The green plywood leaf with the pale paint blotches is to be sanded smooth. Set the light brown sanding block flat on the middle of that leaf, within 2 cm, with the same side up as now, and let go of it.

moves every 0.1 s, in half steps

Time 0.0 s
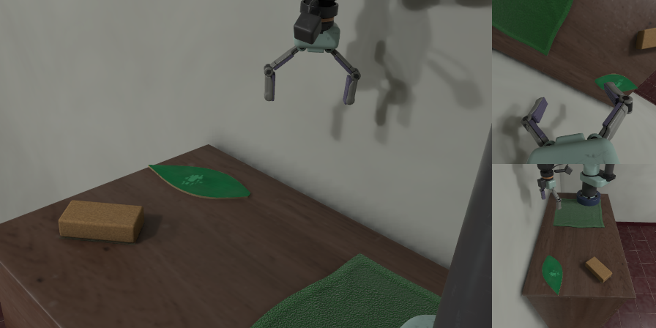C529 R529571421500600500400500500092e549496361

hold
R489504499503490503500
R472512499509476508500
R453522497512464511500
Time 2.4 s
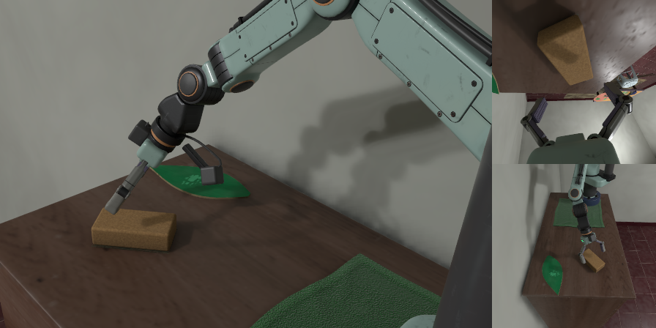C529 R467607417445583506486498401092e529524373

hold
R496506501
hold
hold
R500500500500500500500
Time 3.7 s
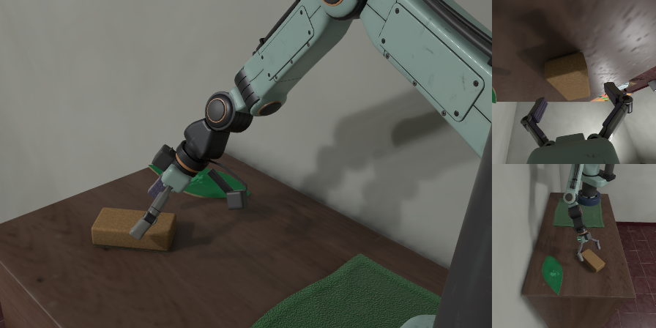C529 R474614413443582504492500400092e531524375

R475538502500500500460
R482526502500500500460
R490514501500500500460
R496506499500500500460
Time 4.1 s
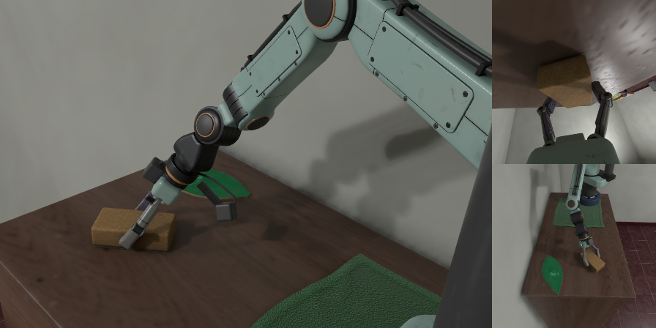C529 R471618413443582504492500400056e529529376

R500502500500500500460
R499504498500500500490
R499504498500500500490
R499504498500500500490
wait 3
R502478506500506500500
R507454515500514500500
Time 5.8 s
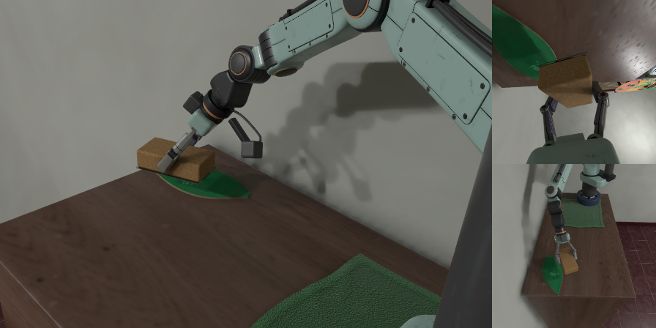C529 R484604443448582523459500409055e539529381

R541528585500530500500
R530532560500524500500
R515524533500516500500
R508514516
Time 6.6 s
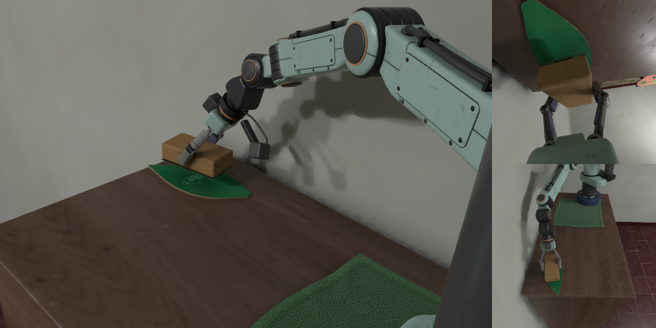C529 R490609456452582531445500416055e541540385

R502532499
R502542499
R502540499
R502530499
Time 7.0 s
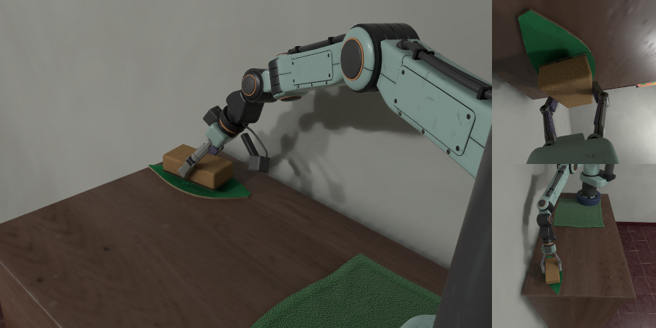C529 R491616455452582531445500416055e541545385

R502522499
R500512500
hold
hold
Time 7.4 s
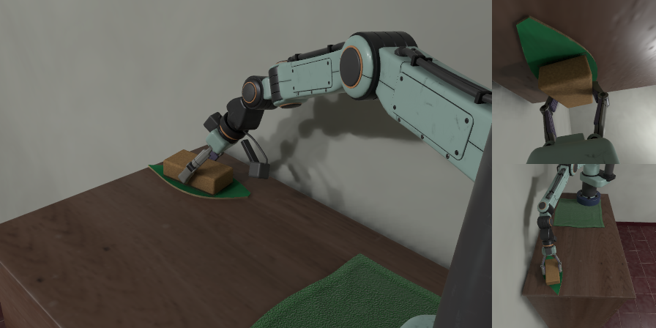C529 R491618456452582531445500416055e541547385

R500502500
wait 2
R500502500500500500537
R500500500
R500498500
R502496499
R509484495
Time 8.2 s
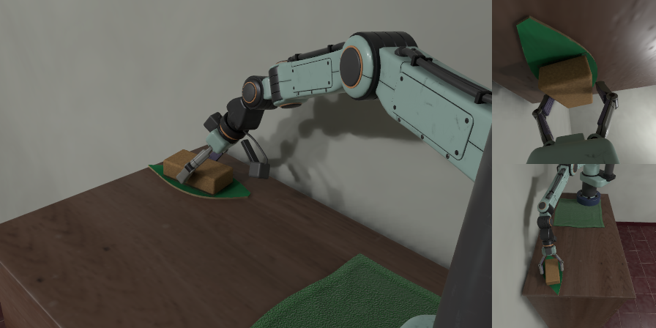C529 R491617455452582531445500416081e541546385

R519470487
R533446479
R545426470
R548418467
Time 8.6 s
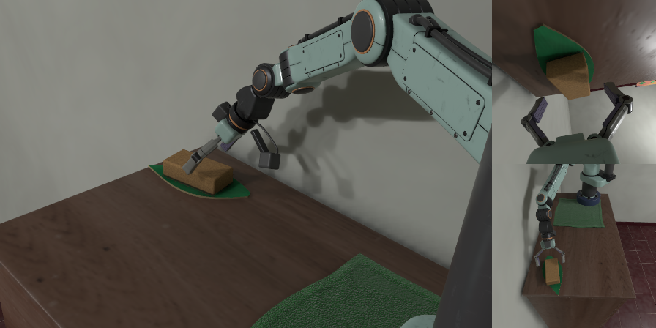C529 R495610453452582532445500416092e543535384

R543426471
R529452480
hold
hold
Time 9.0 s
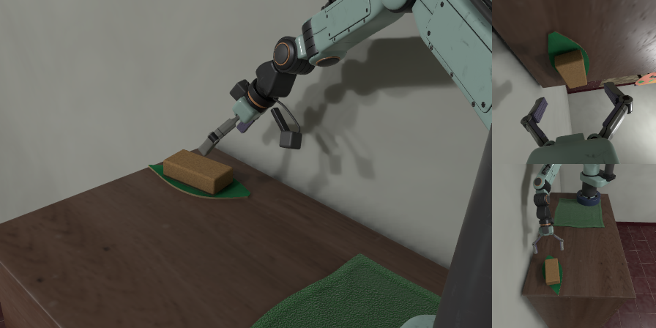C529 R501601449452582532445500416092e546523381

hold
hold
hold
hold
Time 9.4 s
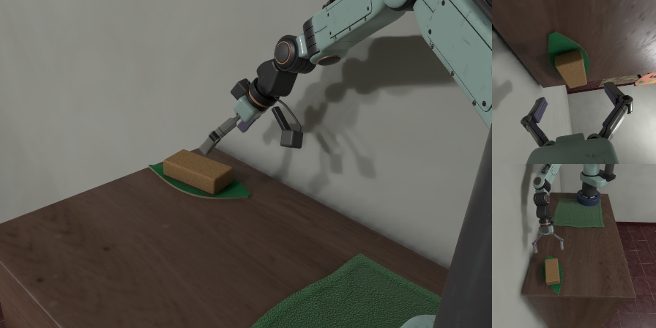C529 R501601449452582531445500416092e546523381

hold
hold
hold
hold
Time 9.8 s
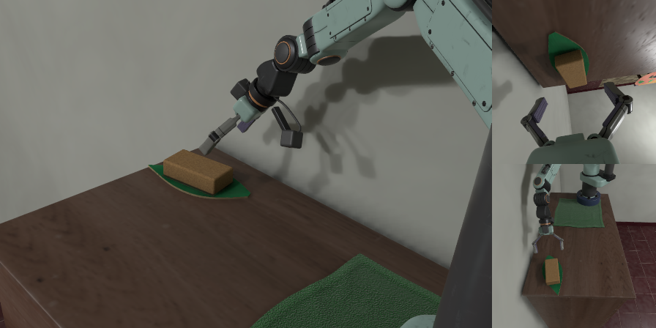C529 R501601449452582531445500416092e546523381

done
